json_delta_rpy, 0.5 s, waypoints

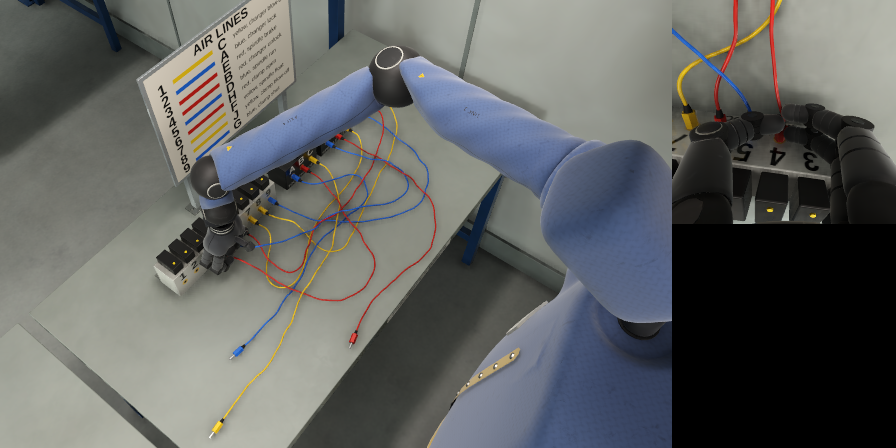R 854 -18 888, 15 -3 -99, -13 99 -5, 0, tips 0 -11 158, 15 6 159, -15 11 161. Base. Camera 125 410 2230, 36 -42 -83, -76 -65 0

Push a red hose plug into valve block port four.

{"arm": {"position": {"x": -2.0, "y": 0.6, "z": 1.1}, "rotation": {"roll": 0.1, "pitch": 0.0, "yaw": 0.1}, "thumb": {"thumb_x": 0.0, "thumb_y": 3.5, "thumb_z": -2.8}, "index": {"index_x": 0.0, "index_y": -1.2, "index_z": -0.8}, "middle": {"middle_x": 0.0, "middle_y": -5.5, "middle_z": -3.6}}, "base": {"forward": 0.3, "left": 0.0, "turn_left": 0.0}}
